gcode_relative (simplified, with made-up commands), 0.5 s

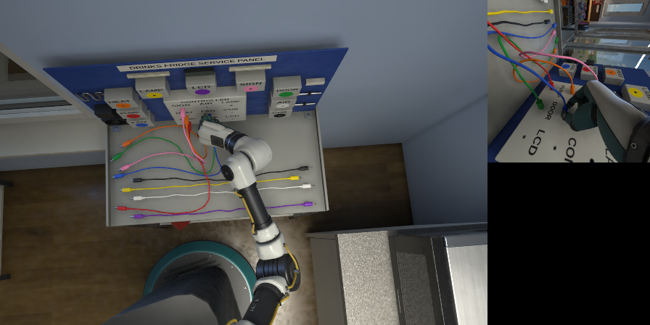R 576 -300 157, 78 -13 -61, 19 98 3, 0, tips 18 40 123, 16 61 126, 7 45 62, -10 43 56, -22 42 51. Base. Camera 236 -290 1270, 17 -6 -98, -32 -95 0

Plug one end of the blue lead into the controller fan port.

G91 G1 X4.7 Y-1.9 Z1.6
